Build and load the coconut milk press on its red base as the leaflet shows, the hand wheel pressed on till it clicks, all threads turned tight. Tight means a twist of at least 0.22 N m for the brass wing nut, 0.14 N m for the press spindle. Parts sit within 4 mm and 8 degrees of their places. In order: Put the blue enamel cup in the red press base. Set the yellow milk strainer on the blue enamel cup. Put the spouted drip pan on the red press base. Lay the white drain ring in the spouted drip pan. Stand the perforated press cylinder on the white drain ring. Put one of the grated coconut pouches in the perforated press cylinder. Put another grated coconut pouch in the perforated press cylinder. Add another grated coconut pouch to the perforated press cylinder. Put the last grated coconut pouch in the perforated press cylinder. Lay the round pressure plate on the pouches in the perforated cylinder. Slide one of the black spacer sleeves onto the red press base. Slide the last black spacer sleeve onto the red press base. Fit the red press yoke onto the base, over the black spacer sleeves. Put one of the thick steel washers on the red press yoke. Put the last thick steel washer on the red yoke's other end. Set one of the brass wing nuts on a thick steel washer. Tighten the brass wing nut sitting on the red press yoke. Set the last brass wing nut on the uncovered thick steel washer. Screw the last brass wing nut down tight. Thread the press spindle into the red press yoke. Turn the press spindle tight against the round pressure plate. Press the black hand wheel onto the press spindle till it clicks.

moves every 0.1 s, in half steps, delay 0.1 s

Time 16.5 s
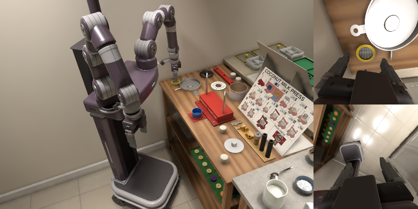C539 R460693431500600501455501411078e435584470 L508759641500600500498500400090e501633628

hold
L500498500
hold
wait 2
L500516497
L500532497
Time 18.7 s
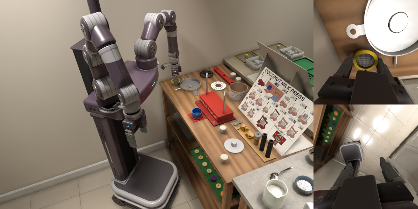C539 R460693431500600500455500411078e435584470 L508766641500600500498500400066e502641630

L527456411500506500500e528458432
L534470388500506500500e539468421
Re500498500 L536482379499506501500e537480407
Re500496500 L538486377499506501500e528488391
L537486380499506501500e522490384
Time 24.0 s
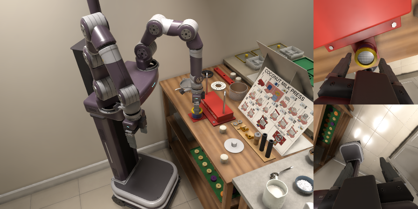C539 R460693431500600501455501411078e435584470 L536755546500600499482499402080e526629550

L494476616500480500500
L495492629503478500500
L493500633503476500500
L492502634503476500500
L492502631503476500500
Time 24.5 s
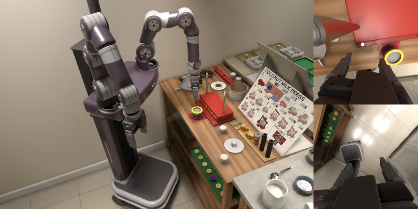C539 R460693431500600501455501411078e435584470 L535749574501600498501498400080e524623574

L492504631504476502500
L492504628504478502500
L492504620503480500500
L493504600503482500500
L492504580503484500500
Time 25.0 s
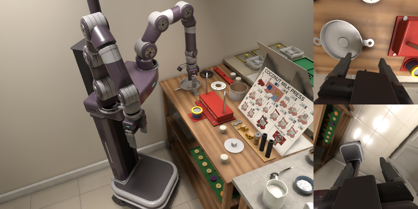C539 R460693431500600501455501411078e435584470 L535750607500600499520499402080e524623602

L489504569503486500500
L491502562503488500500
L493502552501490501500
L495500534
L498498515
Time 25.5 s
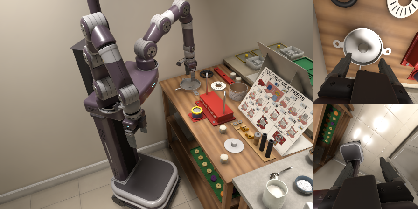C539 R460693431500600501455501411078e435584470 L534750625500600499532499405080e522625615

hold
hold
hold
hold
hold
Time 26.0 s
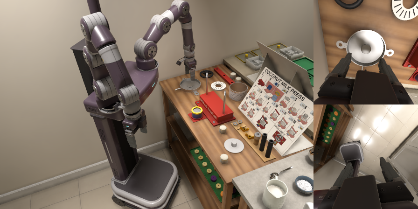C539 R460693431500600501455501411078e435584470 L534750627500600499532499405080e521625616

L499498496
hold
hold
hold
L499518499501500499480
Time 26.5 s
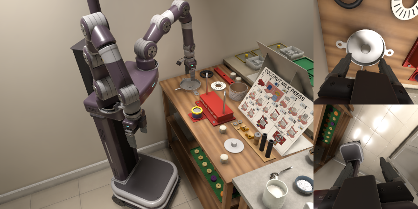C539 R460693431500600501455501411078e435584470 L534750627500600499532499405080e521625616

L500538500
L500554500
L499560501
L497560500
L499552499
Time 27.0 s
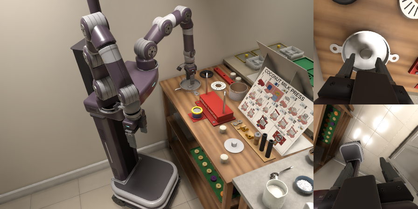C539 R460693431500600501455501411078e435584470 L534763627500600500532500405060e524634618

L499538499
L499524499
L499510499
hold
hold
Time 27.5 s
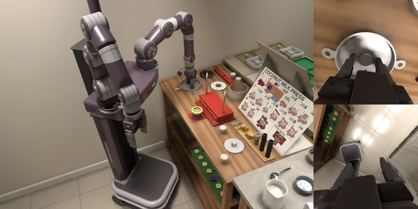C539 R460693431500600501455501411078e435584470 L534770627500600500532500405060e526643620

L499498499500500500460
L499498499500500500460
L499498499500500500460
L500498500500500500490
L500486500501500499490
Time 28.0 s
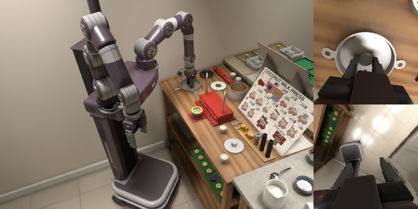C539 R460693431500600500455501411078e435584470 L534770627500600500532500405041e526643620

L499462499501500499490
L499428499
L497394500
L496372498
L496364498
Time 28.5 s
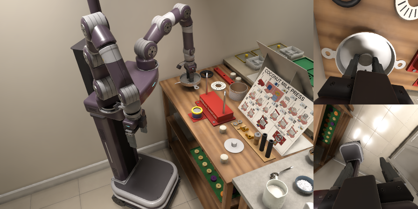C539 R460693431500600500455500411078e435584470 L534753627501600501532500405041e523630617

L497364497
L500364494
L510368481
L523378457
L540404431
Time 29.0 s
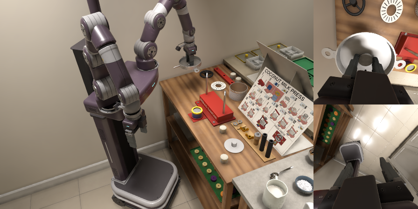C539 R460693431500600500455500411078e435584470 L535719624501600501533501405041e510602604

L557434408
L568464393497502500500
L572484386
L573492383
L573494383
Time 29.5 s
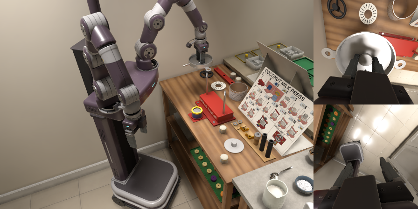C539 R460693431500600500455500411078e435584470 L551707599500600501532501405041e510594586

L573494383
L573496383
L571496385
L571496388
L557504408
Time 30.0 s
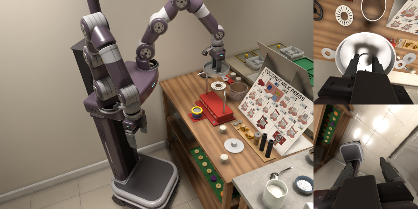C539 R460693431500600500455501411078e435584470 L570706569500600501532501405041e519598570

L536518441
L514520474
L503510492
hold
hold
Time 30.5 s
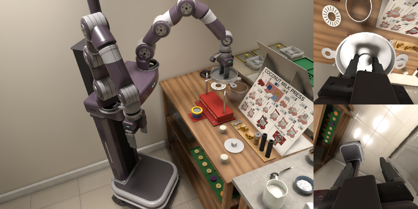C539 R460693431500600501455501411078e435584470 L577710559501600500532500405041e525604563

hold
L485500495
L469504490
L454504485
L449504482499500501500
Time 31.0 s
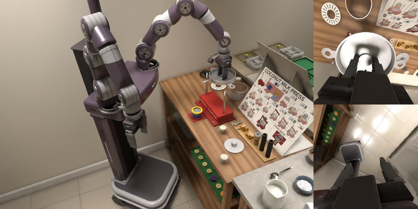C539 R460693431500600501455501411078e435584470 L573711557501600500532500405041e524603563

L453504483
L464504487
L481504493
L492506500
L499508501
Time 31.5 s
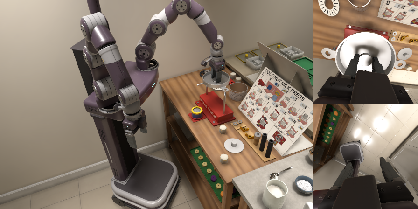C539 R460693431500600501455501411078e435584470 L564712554501600500532500405041e521600561

L499508501
L497508500
L497508500
hold
hold
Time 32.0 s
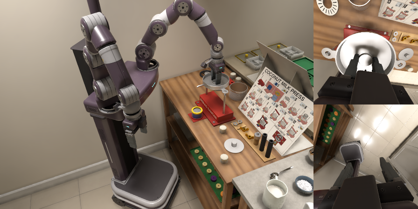C539 R460693431500600501455501411078e435584470 L564715554500600500532500405041e522602561

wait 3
L497498503
hold
L497496503
hold
hold
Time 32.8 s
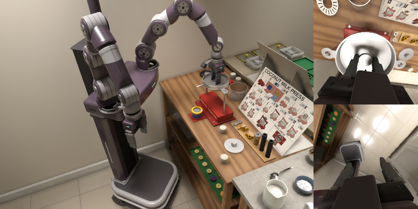C539 R460693431500600501455501411078e435584470 L564715554500600500532499405041e522602561

L499516501
L499536501
L500554500
L500560500
L497564500
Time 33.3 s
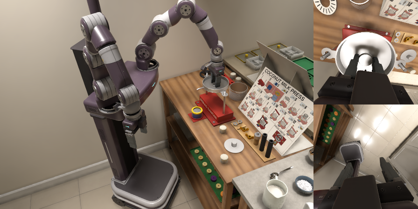C539 R460693431500600501455501411078e435584470 L564722554500600500532500405041e526606560

L497564500
L499564501
L499564501
L499564501
L499562501500500500500
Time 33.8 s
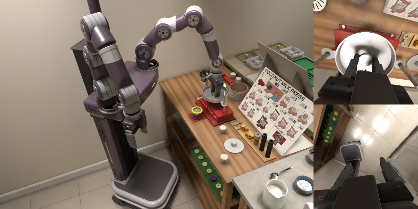C539 R460693431500600501455501411078e435584470 L564740554500600500532500405041e535619559

L499556501
L499546501
L499530501
L499514501
L499504499
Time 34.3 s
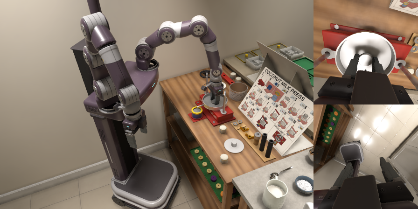C539 R460693431500600501455501411078e435584470 L564754554500600500532500405041e540631558

L499500499
hold
hold
L499498501500500500511
hold
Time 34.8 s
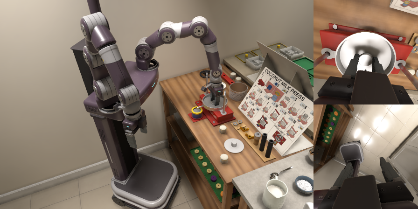C539 R460693431500600501455501411078e435584470 L564755554500600500532500405041e540631558

hold
hold
L499486501
L499466501
L509444510
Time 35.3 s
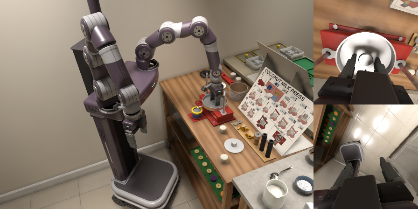C539 R460693431500600501455501411078e435584470 L564754554500600500532500405052e540631558

L527430527500502500500
L551436551
L574460573500504500500
L582482591501504501500
L575490604503504500500
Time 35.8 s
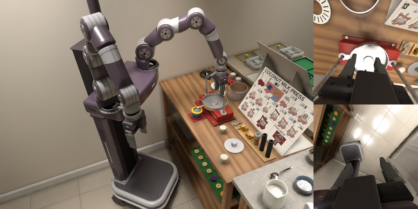C539 R460693431500600501455501411078e435584470 L574740564500600499530499405052e538623566

L555492615501504499500
L528492623501504499500
L508502625501506499500
L495522623
L489554601501504499500
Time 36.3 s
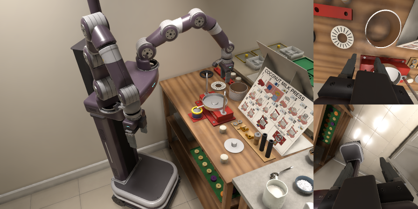C539 R460693431500600501455501411078e435584470 L587738593500600499526499403052e540630584

L489586569
L494592538503502500500
L495574515
L497544503
L497518500
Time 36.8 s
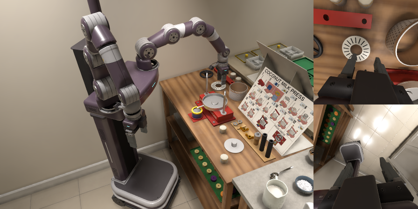C539 R461693431500600501455501411078e435584470 L585757609499600500524500403052e542647595

hold
hold
hold
L497514497500500500494
L496530496
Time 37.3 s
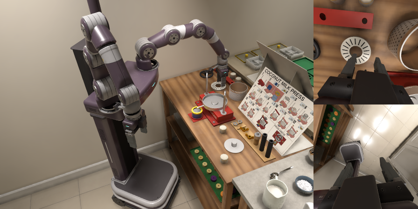C539 R460693431500600501455501411078e435584470 L585759610500600500524500403052e542649595

L496540496
L496540498
L497532500
L497520500
hold
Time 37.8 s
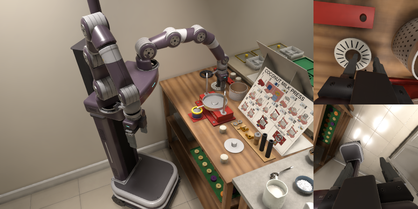C539 R460693431500600501455501411078e435584470 L585769609499600500524500403046e543657595

hold
hold
hold
L500498500499500499460
L499498501499500499460
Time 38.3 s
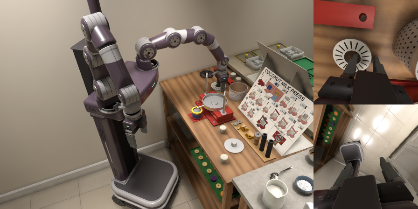C539 R460693431500600501455501411078e435584470 L585770609500600500524500403046e543658595

L497498500500500500460
hold
hold
L499498499500500500490
L497494500500500500490
L497476500500502500490
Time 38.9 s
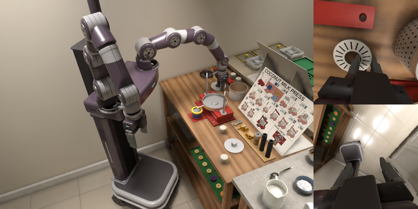C539 R460693431500600501455501411078e435584470 L585770609500600500524500403033e543658595

L499452501
L497418500500504500500
L496392496500508500500
L498382480500514500500
L499388457499518501500
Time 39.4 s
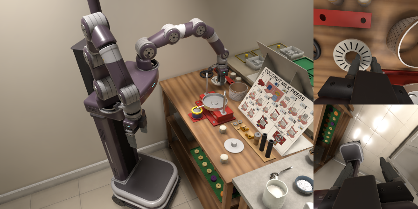C539 R460693431500600500455500411078e435584470 L585755609501600500521500402033e542644594

L500412425500522503500
L501438397500526503500
L498462381500528500500
L489474375500530500500
L472480377499530501500
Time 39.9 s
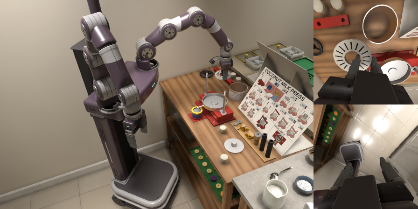C539 R460693431500600500455500411078e435584470 L585735589501600501500501400033e539626581

L455482382499530501500
Re500502500 L438484392497530500500e479456435
L423486400499530501500
L414494405499530501500
L414510413499528501500
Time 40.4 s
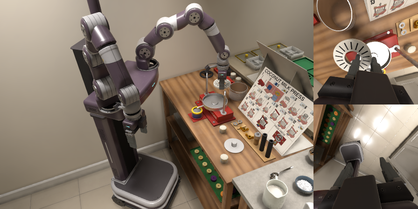C539 R460693431500600501455501411078e435584470 L573731559501600501474501404033e534615563

L437548439499524501500
L464578466499518501500
L485578486
L494556497
L499528501
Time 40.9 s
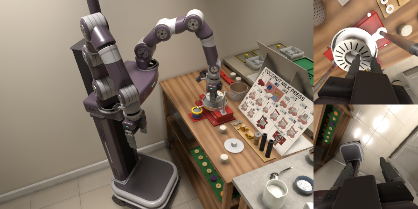C539 R460693431500600501455501411078e435585470 L560744546500600500457500410032e535621552

L496508501
hold
L497498500500502500500
hold
hold
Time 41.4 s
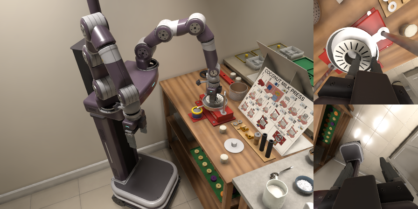C539 R460693431500600501455501411078e435584470 L560748546500600500456500410032e536624552

hold
hold
L501506504501500501500
L503514506
L501514504
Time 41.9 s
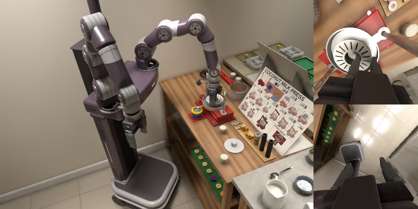C539 R460693431500600501455501411078e435584470 L560749546499600500456500410032e536625552

L499508501500500500500
L499506501
L499508501
L499508501
L499506501
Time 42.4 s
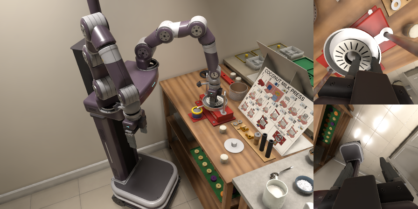C539 R460693431500600501455501411078e435584470 L560752546499600500456500410032e538628552

L499504501
hold
hold
hold
L497498500500500500510
L497498500500500500508
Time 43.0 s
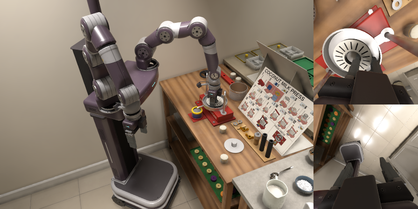C539 R460693431500600501455501411078e435584470 L560753546499600500456500410032e538629552

hold
hold
L499486501
L499464501
L504434504500506500500
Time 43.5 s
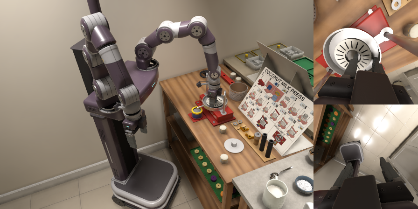C539 R460693431500600501455501411078e435585470 L560751546499600500456500410042e538628552

L512406513500514500500
L535416533500524500500
L568458563500536500500
L592498584500544500500
L597520590500544500500
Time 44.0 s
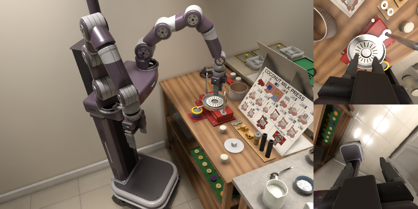C539 R460693431500600501455501411078e435585470 L570735555500600500438500421040e534617559

L594528590501542499500
L592528587501540499500
L578524575500536497500
L557518554500526497500
L534510531502516496500
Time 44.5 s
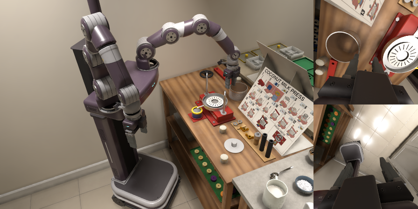C539 R460693431500600501455501411078e435584470 L593742576499600499415499448040e543634573

hold
hold
L497498500
hold
L499510501500500500488
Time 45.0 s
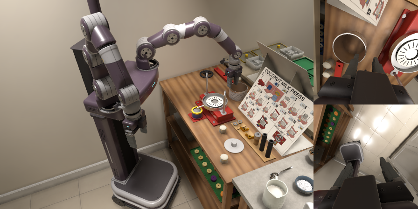C539 R460693431500600501455501411078e435584470 L596743579500600500412500452040e545638575

L500530500
L500550500
L500560500
L499556499
L497540500
